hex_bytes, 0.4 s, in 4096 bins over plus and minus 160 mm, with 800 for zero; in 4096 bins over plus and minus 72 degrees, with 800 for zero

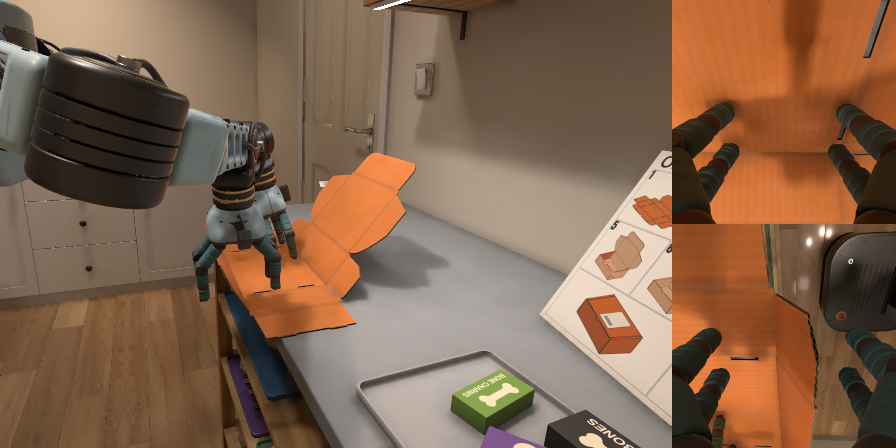R -146 293 665, -1 99 15, -93 4 -36, 93, tips 18 -55 131, 19 54 131, -19 54 131, -19 -54 131. L -110 313 887, 22 97 9, -37 0 93, 76, tips 19 47 131, 19 -45 130, -19 -46 131, -19 46 131. Base. Camera 335, 1 28 96, 100 -3 0

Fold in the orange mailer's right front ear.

8797CD7D37E27C48072A38008008008008008008008008008008008008008008008008008005477FD7EF7F68007ED809800800800800800800800800800
